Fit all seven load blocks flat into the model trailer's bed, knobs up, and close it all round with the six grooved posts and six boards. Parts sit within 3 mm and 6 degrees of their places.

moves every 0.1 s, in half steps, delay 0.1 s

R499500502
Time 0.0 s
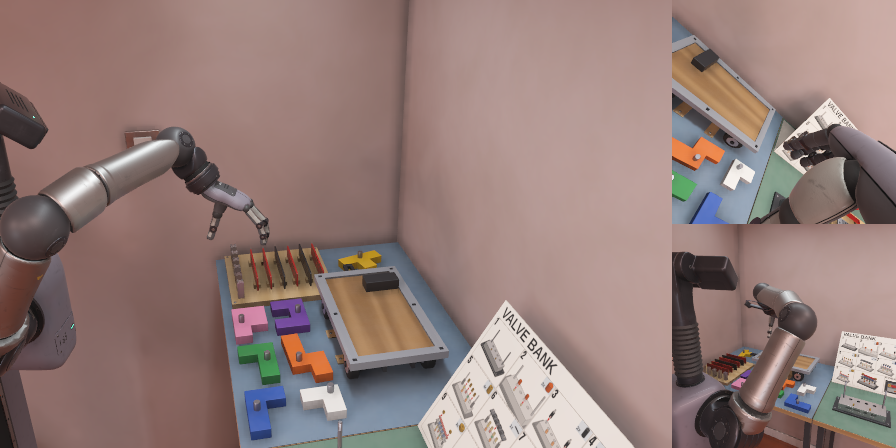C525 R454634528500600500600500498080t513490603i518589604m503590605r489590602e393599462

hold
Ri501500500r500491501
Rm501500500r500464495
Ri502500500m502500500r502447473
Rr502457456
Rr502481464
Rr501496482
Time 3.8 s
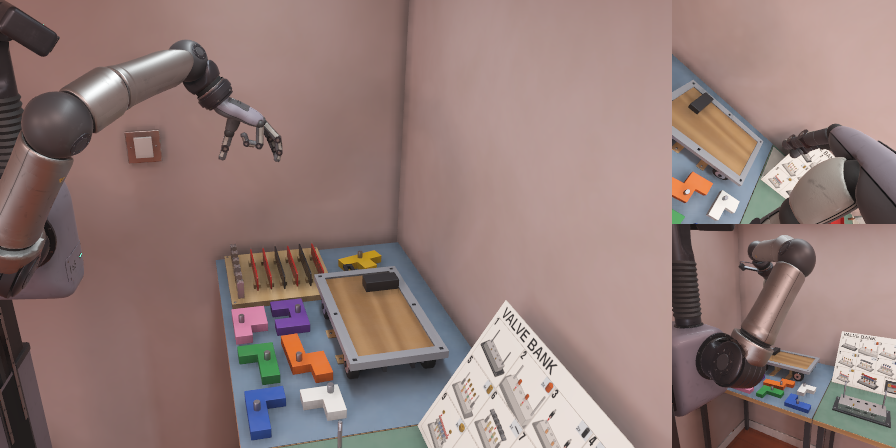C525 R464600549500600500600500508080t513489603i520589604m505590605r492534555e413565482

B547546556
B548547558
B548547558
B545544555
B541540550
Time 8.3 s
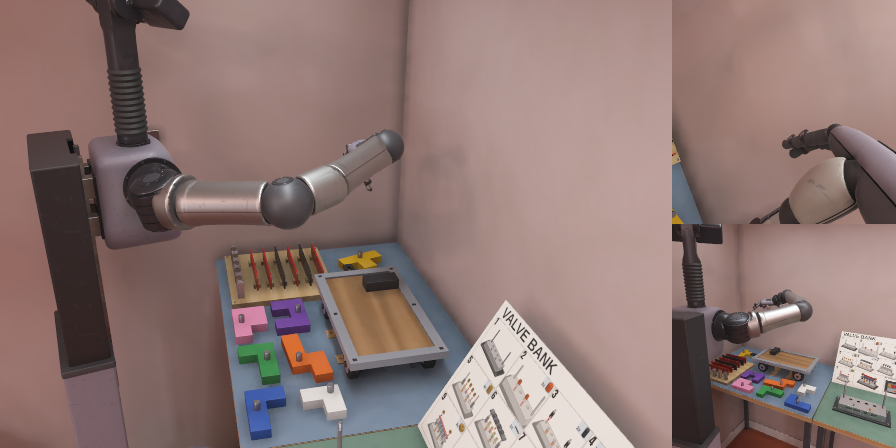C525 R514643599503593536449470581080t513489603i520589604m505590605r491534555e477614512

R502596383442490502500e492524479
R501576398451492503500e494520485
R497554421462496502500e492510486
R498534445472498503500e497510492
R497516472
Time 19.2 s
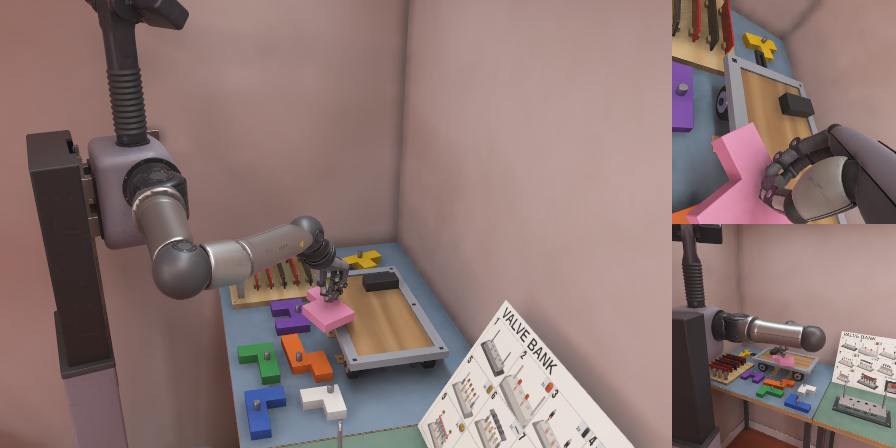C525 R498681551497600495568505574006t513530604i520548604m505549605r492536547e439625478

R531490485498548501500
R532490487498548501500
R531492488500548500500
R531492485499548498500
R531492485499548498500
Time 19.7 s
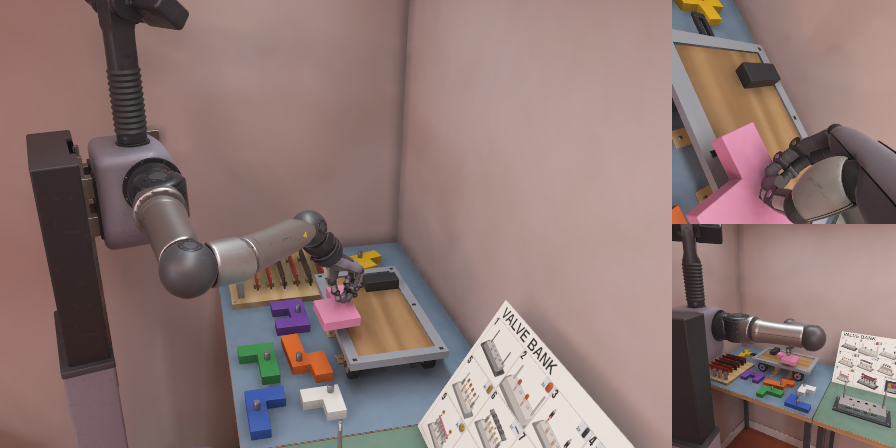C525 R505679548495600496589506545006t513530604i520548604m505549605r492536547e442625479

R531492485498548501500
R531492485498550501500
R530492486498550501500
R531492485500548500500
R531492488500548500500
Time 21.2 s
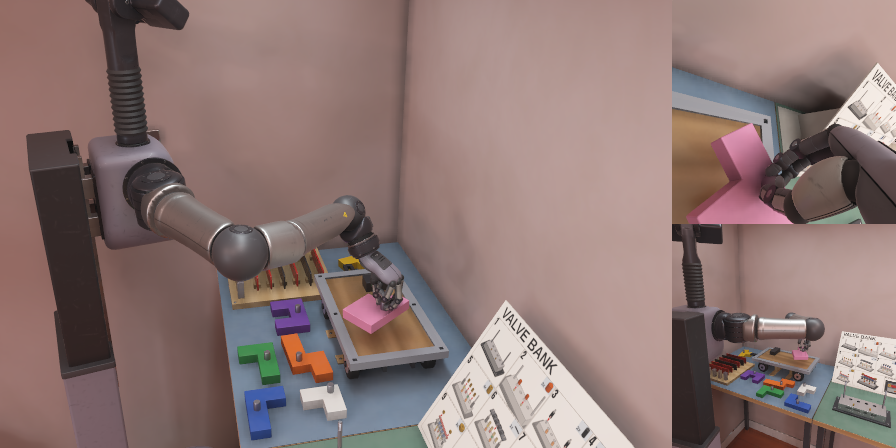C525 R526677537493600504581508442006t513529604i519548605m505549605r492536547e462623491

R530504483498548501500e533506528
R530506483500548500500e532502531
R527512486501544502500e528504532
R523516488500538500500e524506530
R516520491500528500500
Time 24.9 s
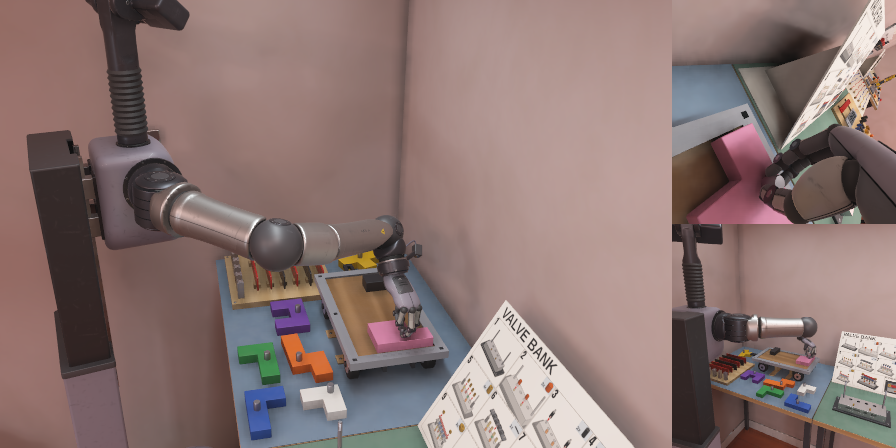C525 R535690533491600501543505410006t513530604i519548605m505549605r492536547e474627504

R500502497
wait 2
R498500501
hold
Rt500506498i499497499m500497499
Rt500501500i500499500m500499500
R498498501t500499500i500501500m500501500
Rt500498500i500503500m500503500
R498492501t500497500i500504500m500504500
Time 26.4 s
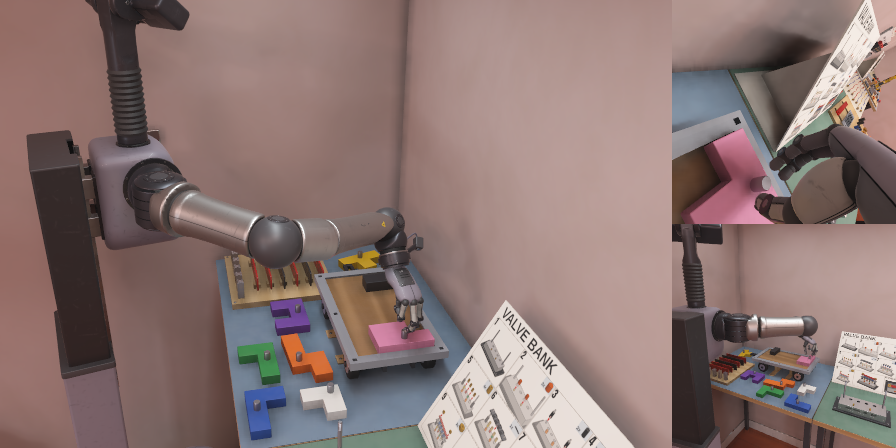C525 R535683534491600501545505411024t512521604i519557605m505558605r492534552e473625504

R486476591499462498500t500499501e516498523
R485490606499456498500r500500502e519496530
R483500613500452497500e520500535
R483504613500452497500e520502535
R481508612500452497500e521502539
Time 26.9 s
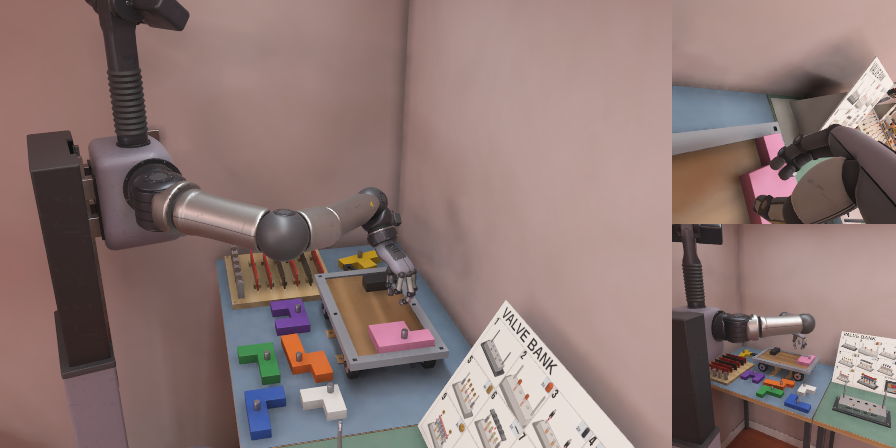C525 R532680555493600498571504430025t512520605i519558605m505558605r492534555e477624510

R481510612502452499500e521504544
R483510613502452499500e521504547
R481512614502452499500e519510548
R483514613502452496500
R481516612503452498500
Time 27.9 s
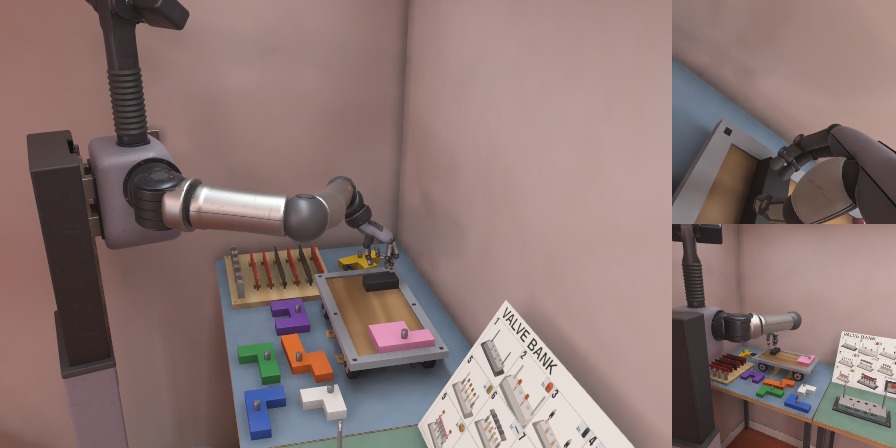C525 R526687603497600496600502494025t512520605i519558605m505558605r492534555e485628534

R481520612503452498500e505514565
R481522612503452498500e502518568
R481524612504452499500e500516572
R481524612503452500500e495518572
R481528612503452500500e491520577
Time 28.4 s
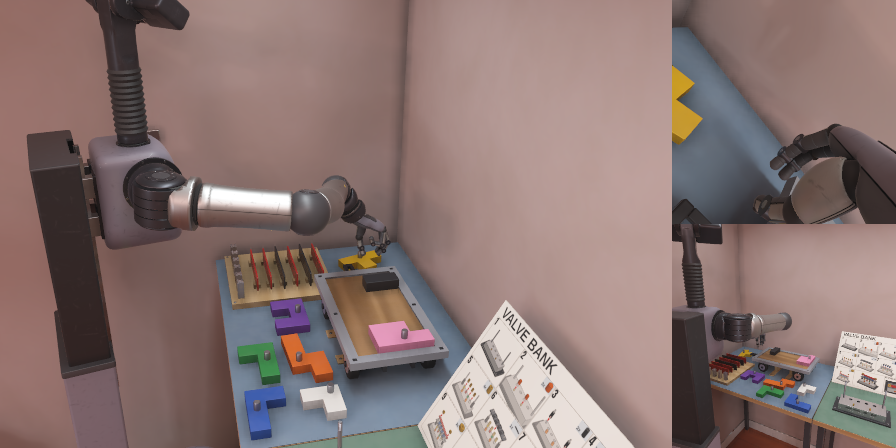C525 R522693627499600497596502530025t512520605i519558605m505558605r492534555e485631549

R481530612504452499500e486526576
R481532612504452499500e480530583
R483534608504454499500
R485538599503458498500
R488538580503466498500
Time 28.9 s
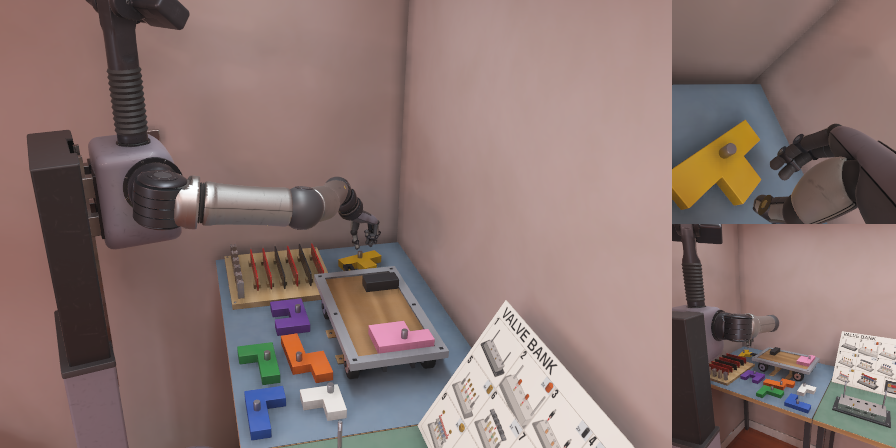C525 R519701653500600499578501563025t512520605i519558605m505558605r492534555e481637566

R491534556502476499500
R495526531
R497514512502494499500
hold
hold
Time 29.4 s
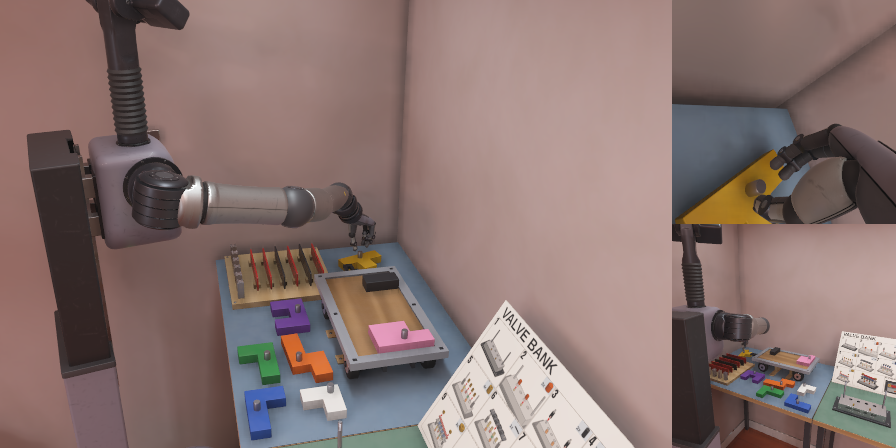C525 R518705658500600500572500569025t512520605i519558605m505558605r492534555e477640574

hold
hold
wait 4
R500510500
R500522500t500506500i500497500m500496500
R500530500i500496500m500495500
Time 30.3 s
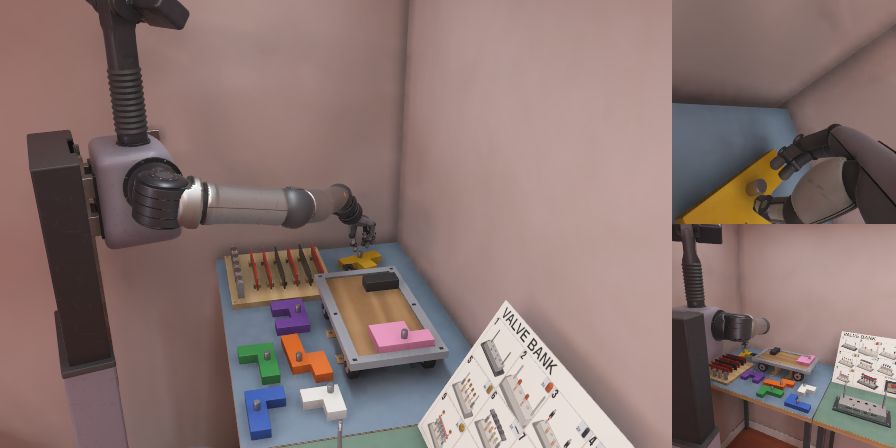C525 R518707658500600500572500569023t512521605i519557605m505557605r492534555e477641574

R499528498i501496500m500495500
R499520498t500503499i500499500m500499500
R497512500t501507498i500497499m500497499r500500499
R498504501t500501500i500498500m500499500r500500501
Rt500499500
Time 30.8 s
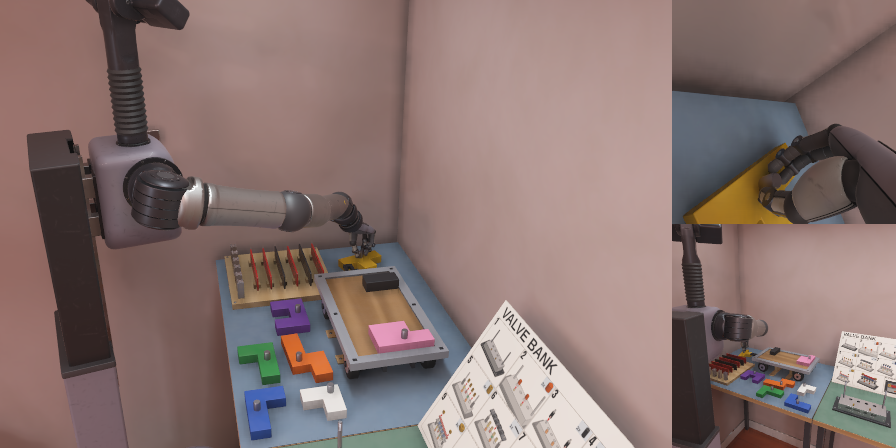C525 R518711658500600500572500569011t513528604i520552605m505552605r492534555e475643576

Ri500501500
Rt500505499i500499500m500497499r500500499
Rt501510497i499496499m500495498r500500497
Rt500503500i500496500m500496500r500500499
Rt500498501i500501500m500501501r500500501
Rt500503499i500498499m500499500r500500501
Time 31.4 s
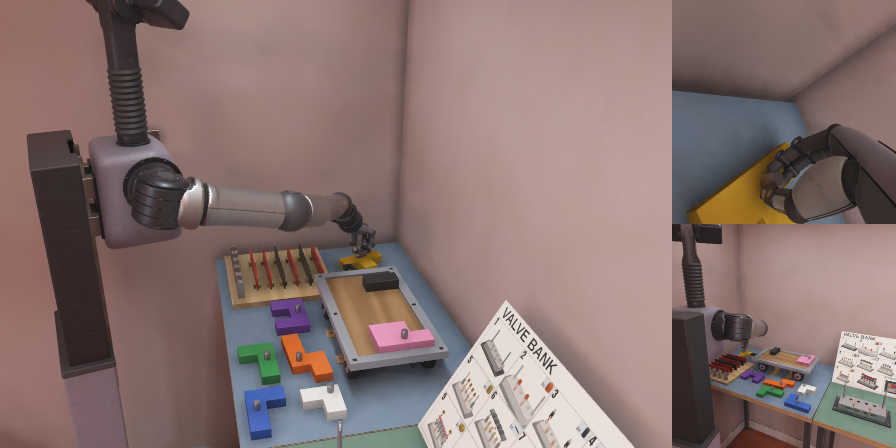C525 R518711658500600500572500569010t513529604i520552605m505550605r492534555e475643576

Rt501510496i499496498m500497498r500500498
R497496500
R497484500t501508497i499495499
R499466496500502500500t501508498i499494499m500496499r500500498
R502440479500510500500r500500498e526470464
R507420458500522500500m500496498r500500498e535460446
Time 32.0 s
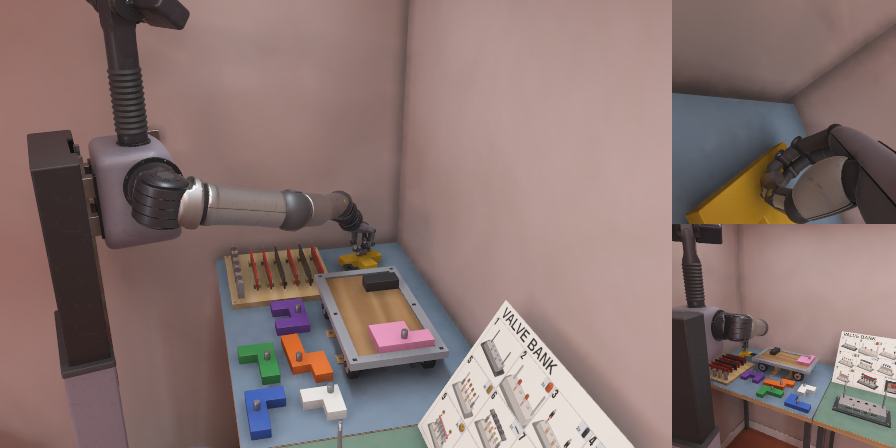C525 R518709658500600500573500569006t513531603i520552605m505549605r492534552e477641574

R512412435500534500500t501510497i499493498m500496498r500500498e539452430
R515418421498540501500t501511497i499492498m500495498r500500498e533456425
R516428412498544501500t501511496r500500498e528458429
R518438411497546500500r500501498e520464432
R518446411497546500500
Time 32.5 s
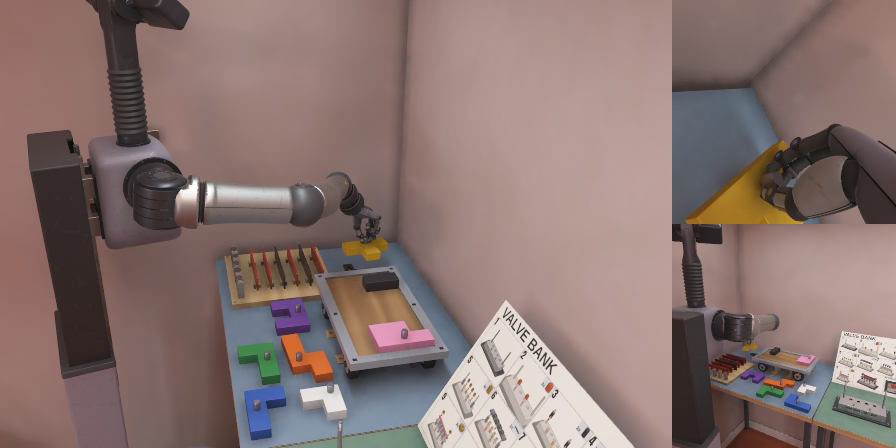C525 R521692643500600500588500548006t513531604i520551606m505548605r492534549e484631558

R518454411497546500500
R517458410498546501500
R517462410498548501500i498493497r500501499
R517464410498548501500e504482450
R518466411497546500500e502488454
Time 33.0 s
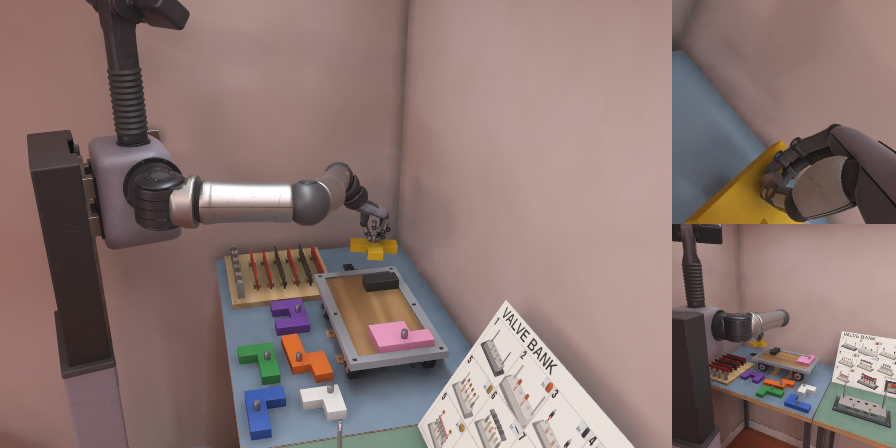C525 R526683624500600499599500515006t513531604i520551605m505548605r492535547e486625546

R518468411497546500500e500490456
R518470411498546501500e499488454
R518474411498546501500e497490455
R518476411498546501500
R518478411497546500500
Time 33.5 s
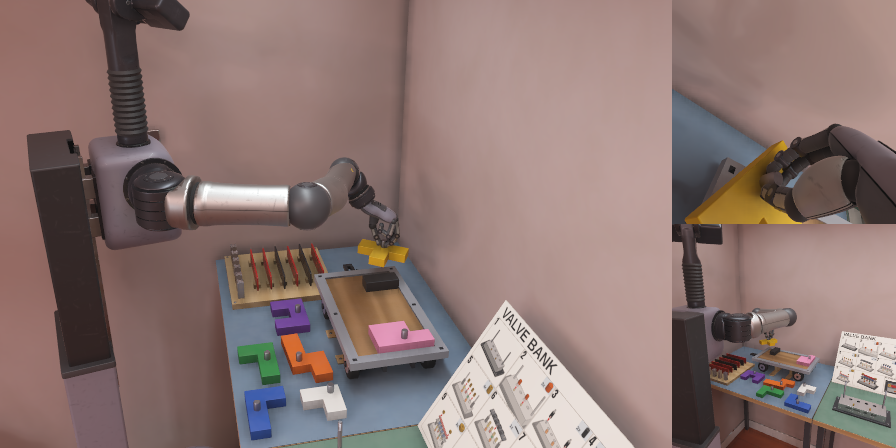C525 R530677604499600499598501480006t513531604i520551605m505548605r492536547e485623536

R518480411497546500500
R516482412498546501500
R516484412498546501500
R516486412498546501500e493502466
R518490411497546500500
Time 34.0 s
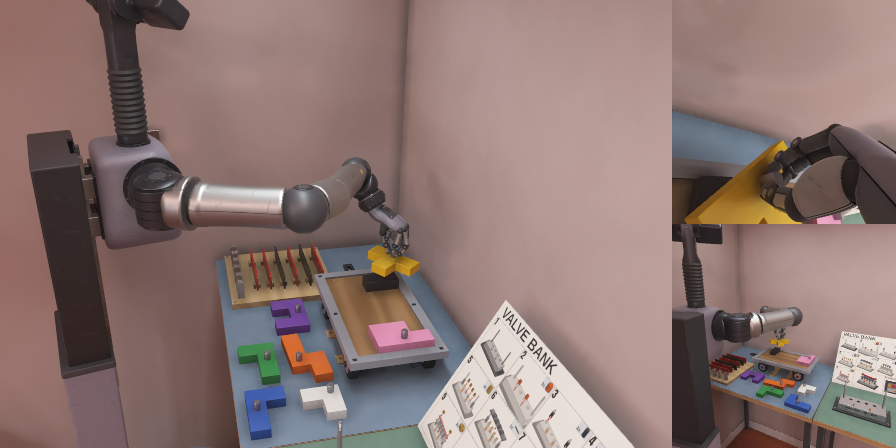C525 R535673583498600498584501445006t513531604i520551605m505548605r492536547e484621528

R518496411498546501500
R518500411500546500500
R516506412500546500500
R517514414500546500500
R515528421498540501500
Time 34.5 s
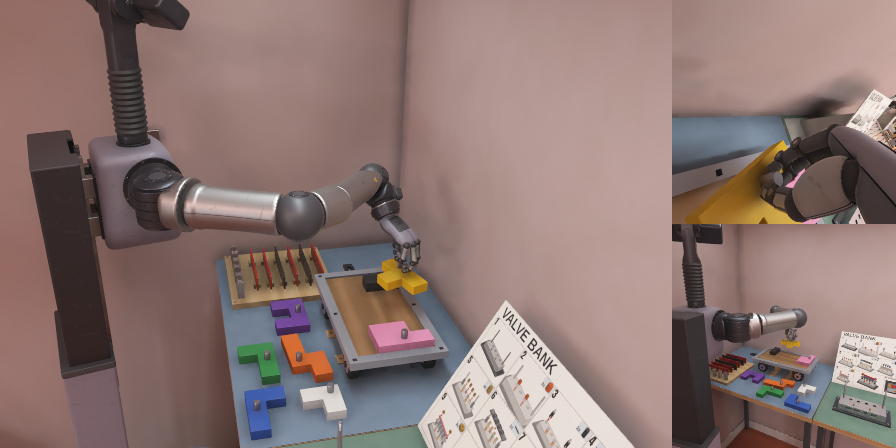C525 R538674566497600499563501422006t513531604i520551605m505548605r492536547e482622521

R512540435498534501500
R507542455497522500500
R503536476e498524497
R500520493499506498500
R497508500
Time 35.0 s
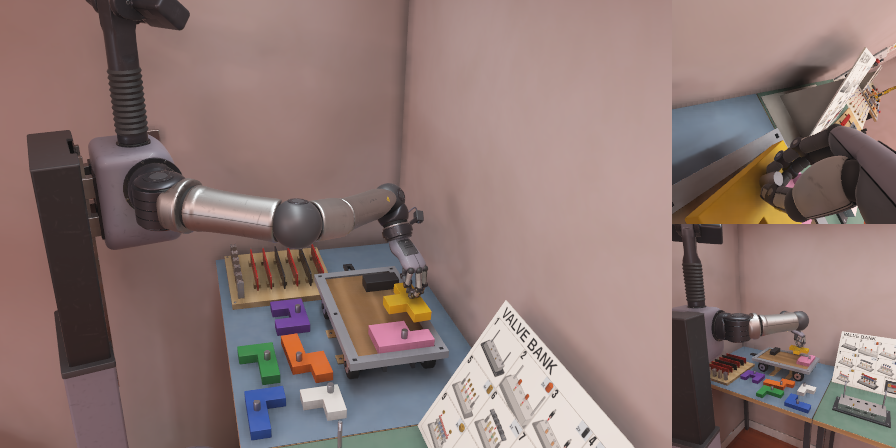C525 R541682554496600499547501412006t513531604i520551605m505548605r492536547e482626520

hold
hold
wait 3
R497498502497502500500
R493500505492504499500
R495502506488506497500
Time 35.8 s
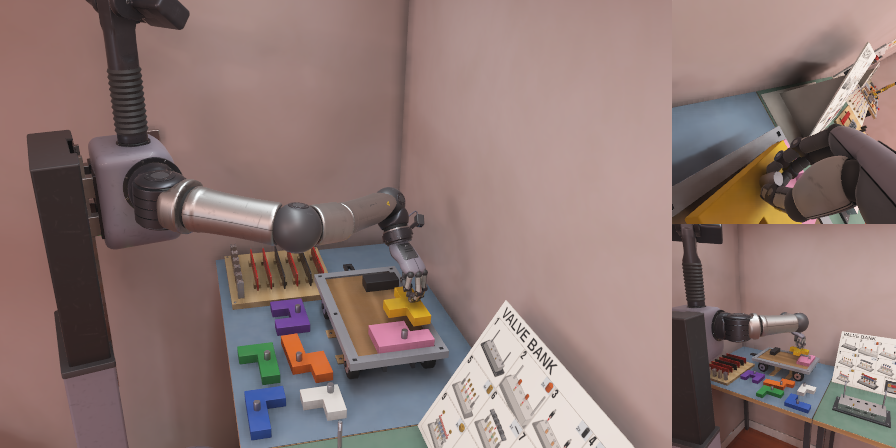C525 R541682554497600498545500411006t513531604i520551605m505548605r492536547e482626520

R495506506
R497510502
R497512500
R497512500
R497512502
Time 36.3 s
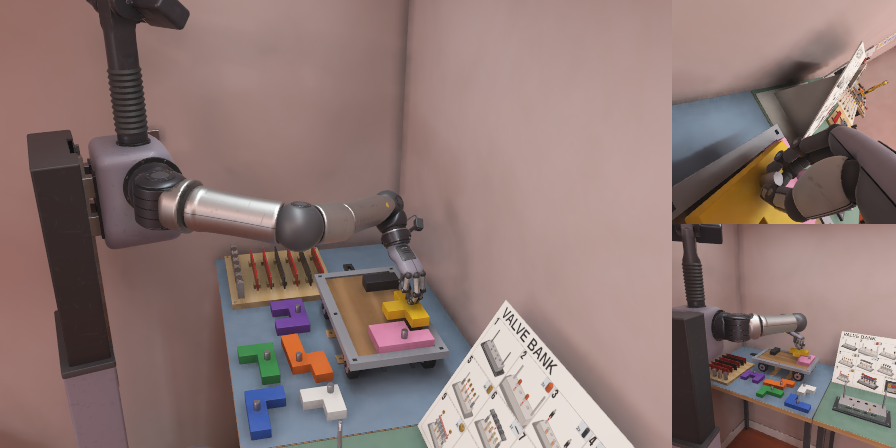C525 R540685555498600494543495410006t513531604i520551605m505548605r492536547e482627522

R497512502
R497512502
R498510501
R496510501
R493508500
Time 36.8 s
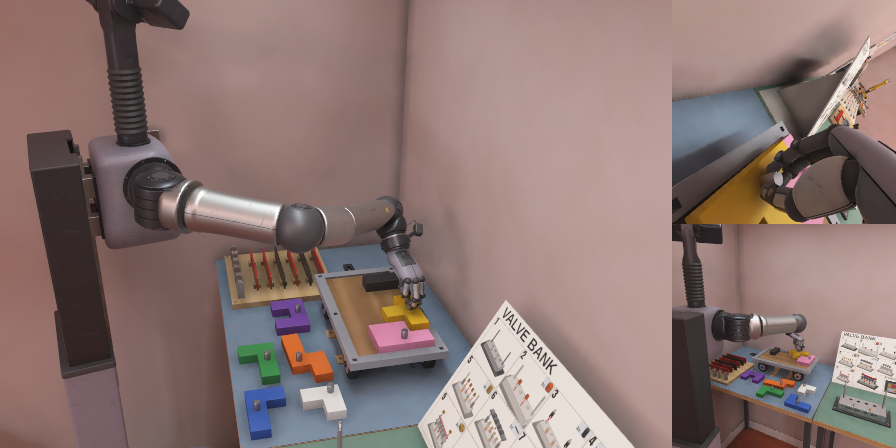C525 R540688555498600494543495410006t513531604i520551605m505548605r492536547e483628523

R492508499
R494508499
R499506498500502500500
R503506498
R502504499500502500500
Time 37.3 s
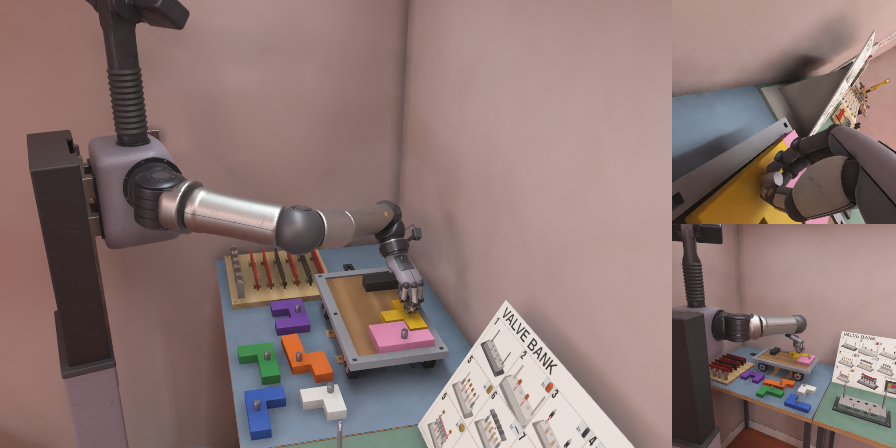C525 R540690554498600494543495410006t513531604i520551605m505548605r492536547e483629523

hold
R497502500
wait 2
Rt501505498i500496499m500498499
R497500500t500501500i500500501m500500501
Rt500499500i500502500m500502500
R498498501t500498500i499503500m500503500
R498488501t500496500i500504500m500504500
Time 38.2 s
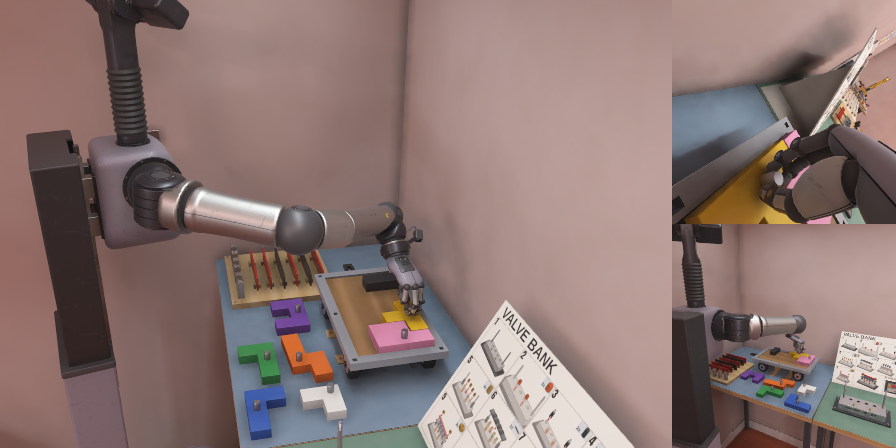C525 R540691554498600494542495409009t512529604i520553606m505549605r492536547e483629523

R498474501t500493500i500506500m500508500r500499502
R496454501t500493500i500504499r500499504
R487442502500498500500m500505500r500499505e496482483
R461442503502490499500r500499505
R431448507502480499500r500499504
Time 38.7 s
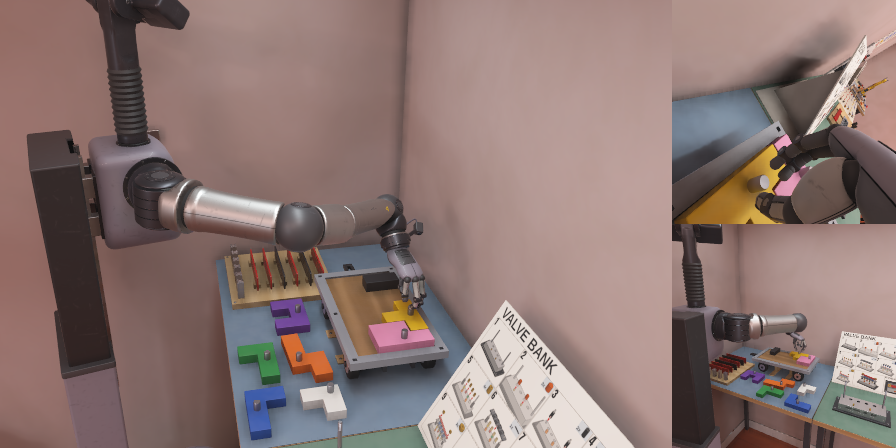C525 R539684554498600494543495410023t512522604i520558605m505558605r492534552e482626520

R404460510504472499500r500500503
R388468511504468499500
R379476513506466501500
R376482512504464502500
R376488512504464502500
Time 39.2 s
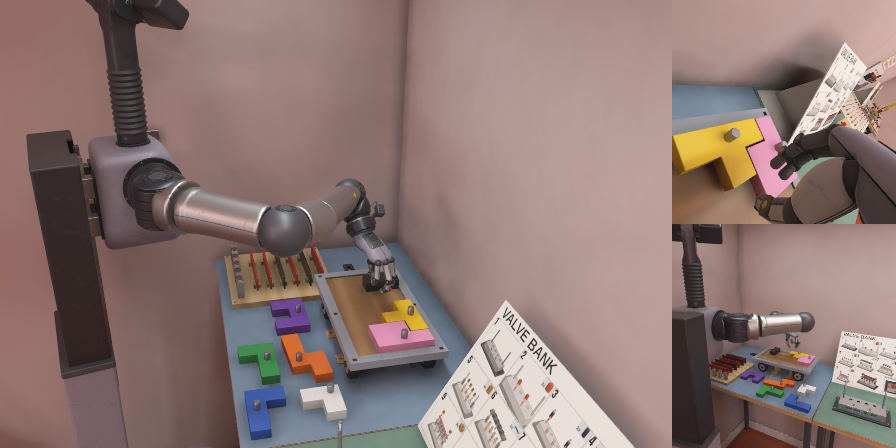C525 R518676556500600497561497421024t512521604i520558605m505558605r492534555e475622506

R379492513504464502500
R388500511504468502500
R404506510504472502500
R431512507503480500500
R460516506501488502500
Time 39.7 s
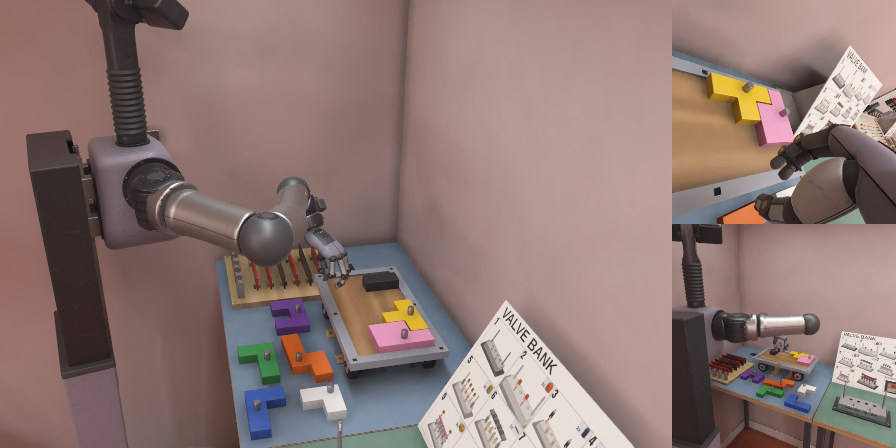C525 R495675558500600500578500438024t512521604i520558605m505558605r492534555e469622498

R481512504
hold
hold
hold
hold
hold
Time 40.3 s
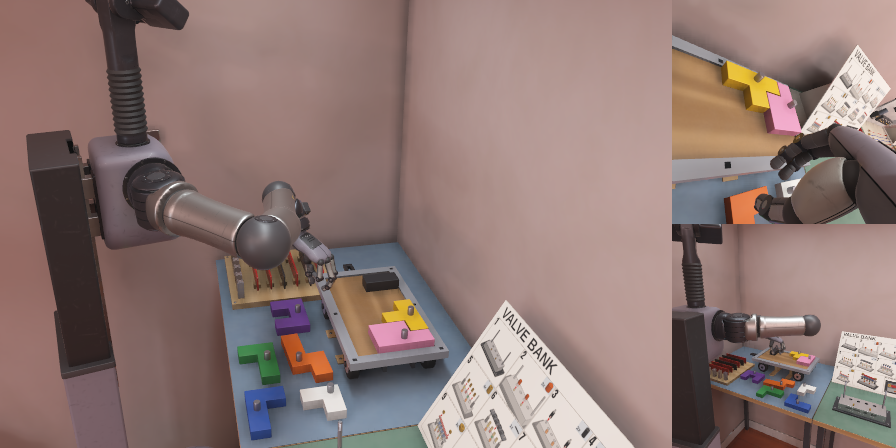C525 R491677559499600500581500441024t512521604i520558605m505558605r492534555e469623498

R500500503
hold
R500500503
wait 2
B497500495
B489499481
B477497463
B468496448
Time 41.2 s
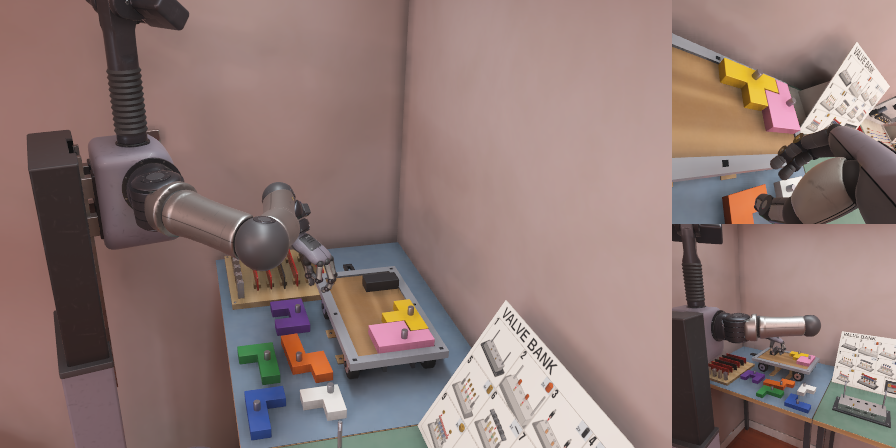C525 R488678552499600500577501437024t512521604i520558605m505558605r492534555e461623492

B464497441
B465497443
B471497453
B482498470
B494499485
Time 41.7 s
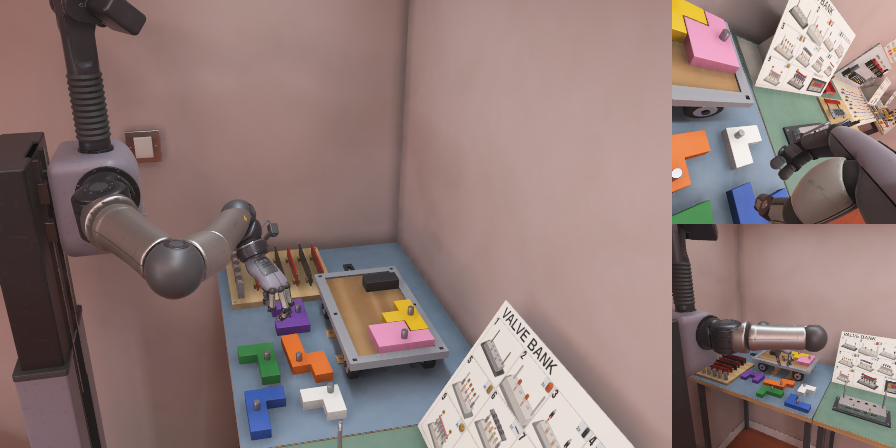C525 R467677527500600500566500424024t512521604i520558605m505558605r492534555e432623472

B502499483
B507497468
B510494451
B512492442
B511493442
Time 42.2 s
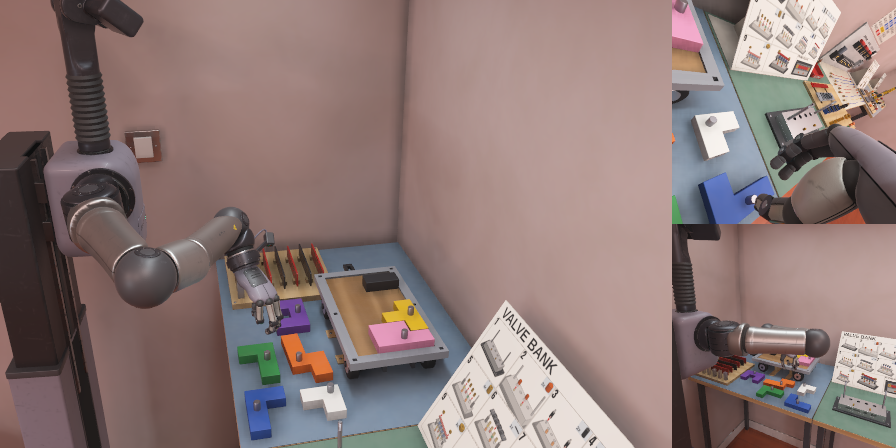C525 R466677514499600500556500417024t512521604i520558605m505558605r492534555e423623463

B509494451
B506496467
hold
hold
hold
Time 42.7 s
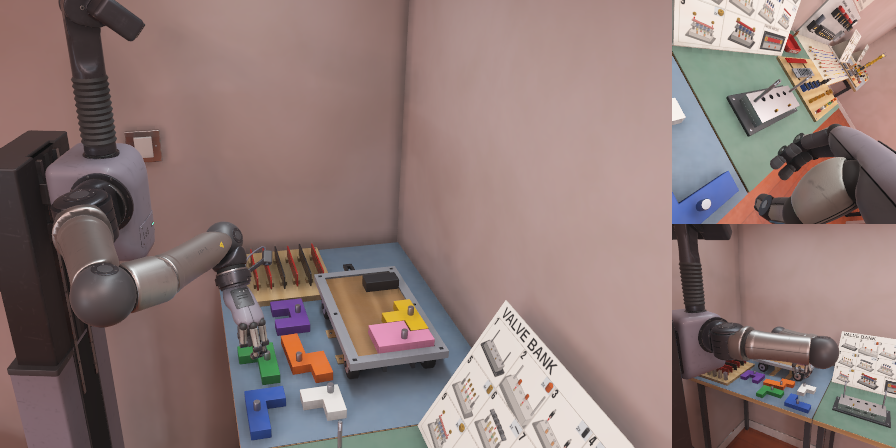C525 R462678500499600500546500411024t512521604i520558605m505558605r492534555e416623456

hold
hold
R499508502
R500522504
R500546504
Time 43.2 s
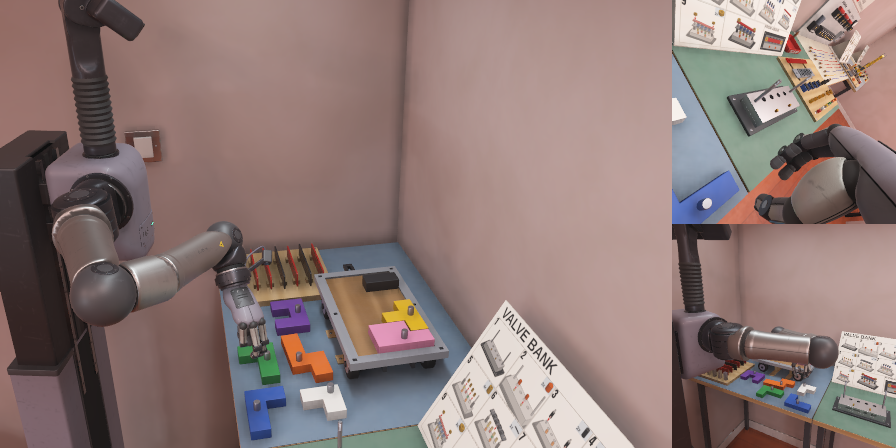C525 R462678501500600500546500411024t512521604i520558605m505558605r492534555e416623457

R500570504
R500590504
R501600507
R499594506
R500580504
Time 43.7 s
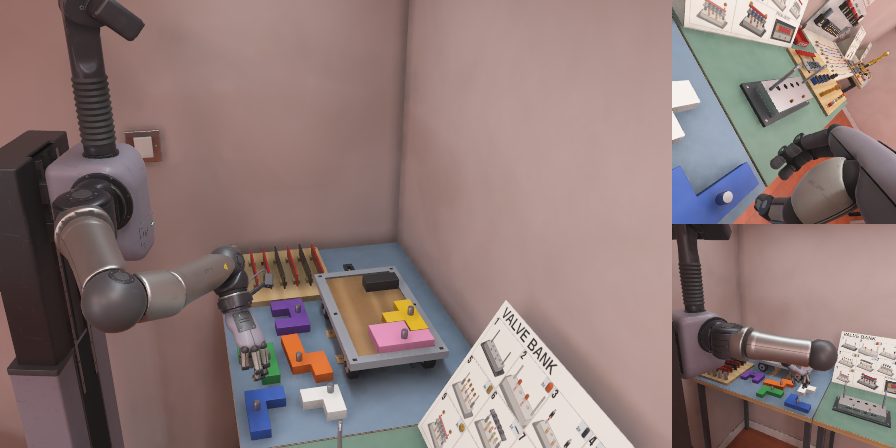C525 R462695502499600500546500411024t512521604i520558605m505558605r492534555e420629459

R498558504e510528510
R499538502
R499520502
hold
R499500502
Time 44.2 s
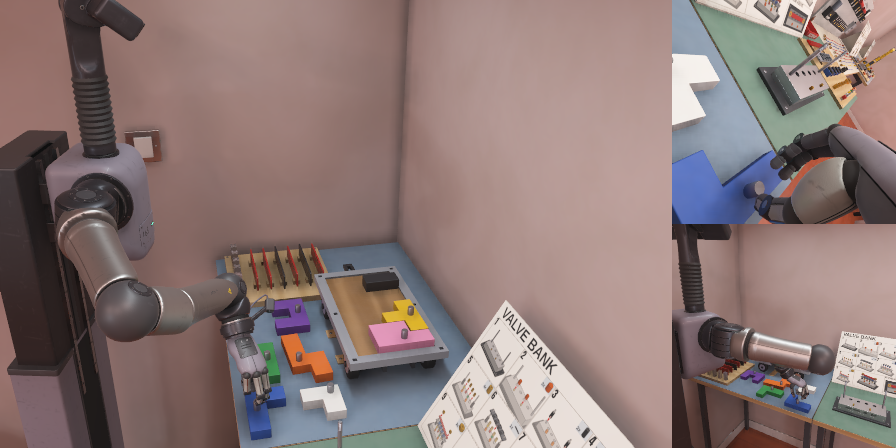C525 R462706502499600500546500411024t512521604i520558605m505558605r492534555e422633460

hold
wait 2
R501510503
R500522504499500497500t500503500i500498500m500496500
R498528504
R499528502t500503500i500497500m500495500
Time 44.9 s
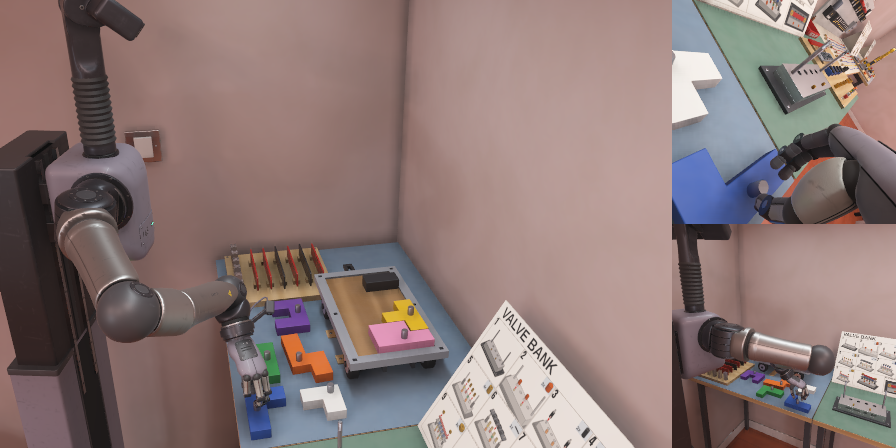C525 R462708502500600500546500411022t512522604i520557605m505556605r492534555e423634461

R499520502t500503500
R499512502i500497500
R499506502
Rt500499500i500499500
Rt500503499m500498499
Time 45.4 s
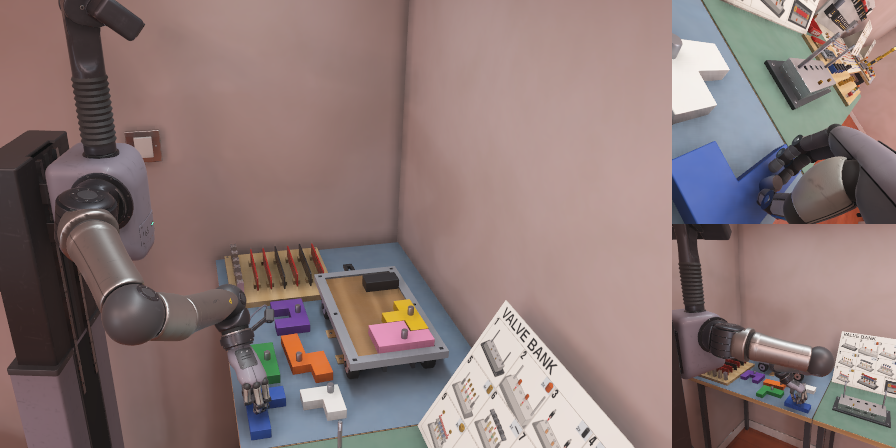C525 R462712502501600500546500411014t513526604i520554605m505552605r492534555e423635462

Rt500501500i500499500m500497500
Rt500503501i500497501m500496501
Rt500497501m500496501
Ri500496500m500495500
Ri500494500m500499499
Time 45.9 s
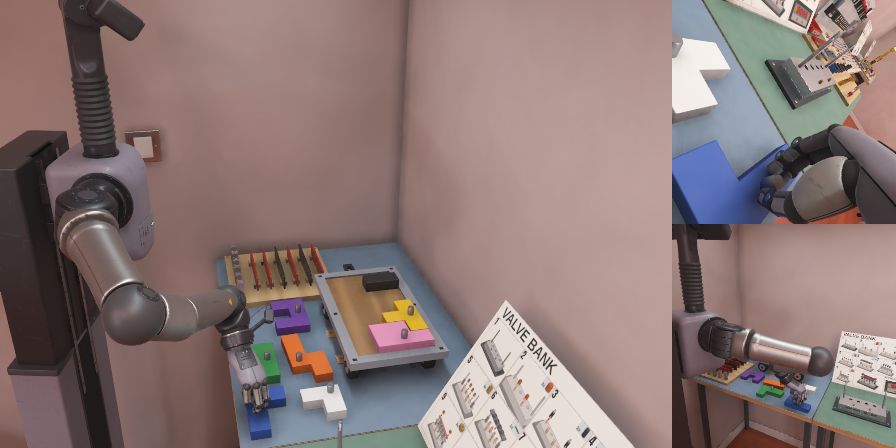C525 R462712502501600500546500411011t512525605i520550605m505548606r492534555e423635462

hold
Ri500495500
Rt500504499i500498499m500499499
Rt501508498i499497498m500497499r500500499
Rr500500497
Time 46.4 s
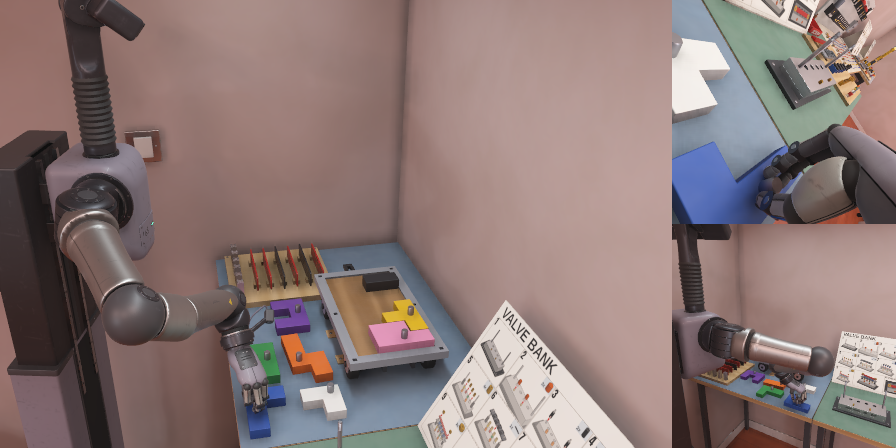C525 R462712502501600500546500411009t512524604i520546605m505547605r492534555e423635462

R499496502i499497499
R499484502t501507499i499496499m500496499
R501468503t501509498m500496498r500500498
R510440507i499495498r500500498
R521418516m499495498r500500498
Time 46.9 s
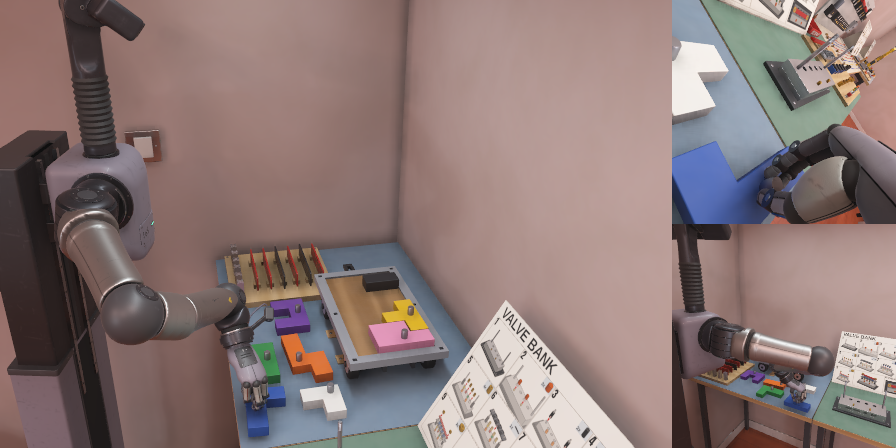C525 R462709502501600500546500411007t513526604i520546605m506546605r492534552e423633461

R542408532t500510497i499495498r500500498
R563412547502500501500t501512497i499495498r500500498e545474526
R579422560t501513496i499494498m500494497r500500498e563478543
R588432565503500499500t501513496r500501498e568482552
R592442570
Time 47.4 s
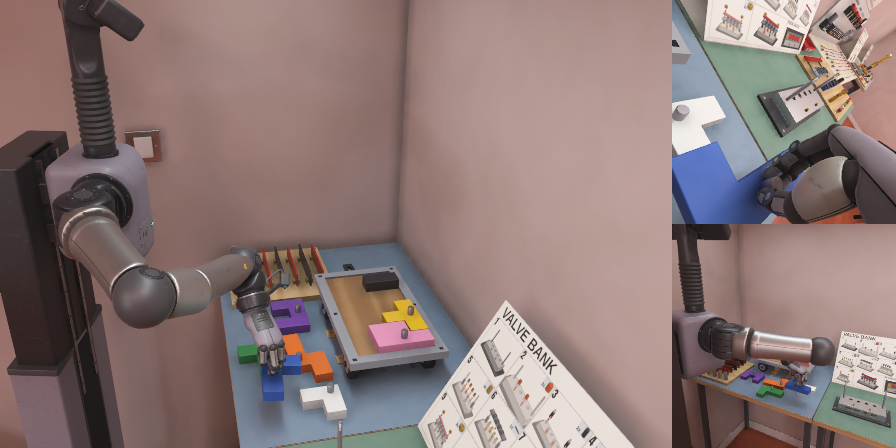C525 R476690512500600501546501411006t513527604i520545605m505546605r492534548e432627467

R594448571504498497500e571468567
R595456573e567466574
R599460573502500496500r499501499
R599468573502500496500
R599476573
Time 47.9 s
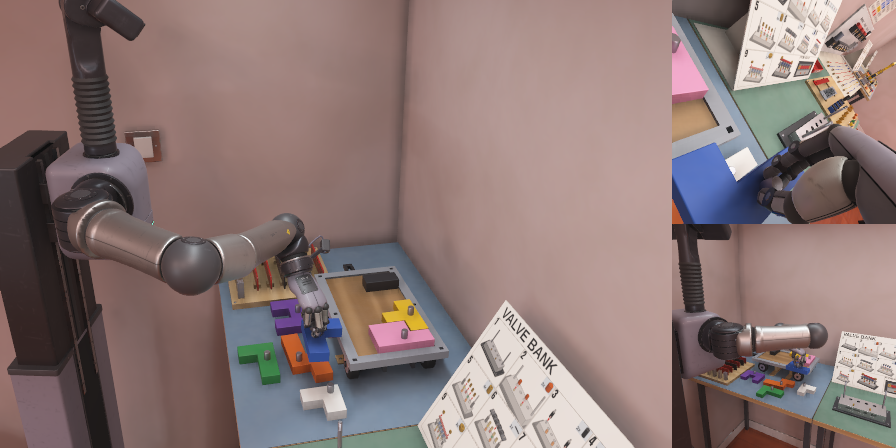C525 R495681525501600502546501411006t513527604i520545605m505546605r491536547e447622483

R590490569504500497500
R575502558e535514575
R551514541
R529520522
R511516508
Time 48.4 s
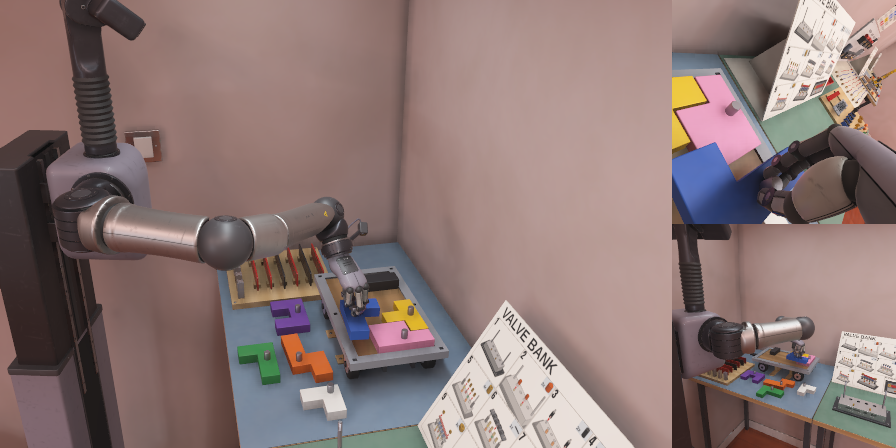C525 R512681538502600504546503411006t513527604i520545605m505546605r491536547e454623498

hold
hold
hold
hold
hold
Rt500513496i499495498m499493496
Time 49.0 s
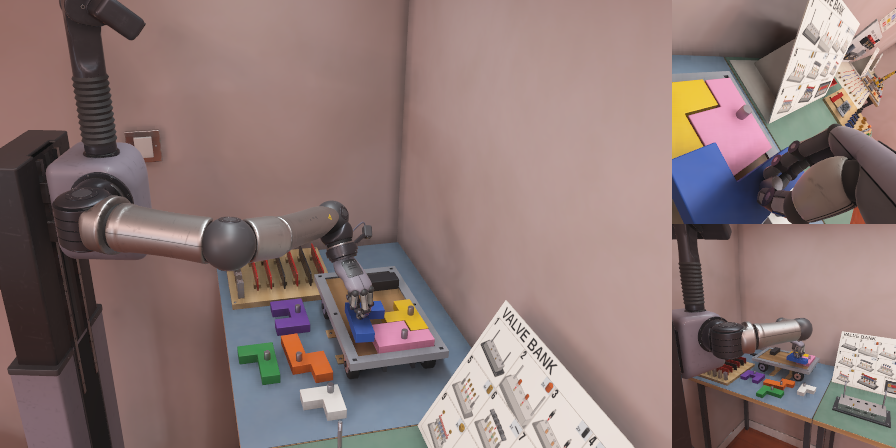C525 R513683538502600504546502411006t513527604i520545605m505546605r491536547e454624499

hold
hold
R496498500500496496500
R494498499498492490500
R494500499498490487500
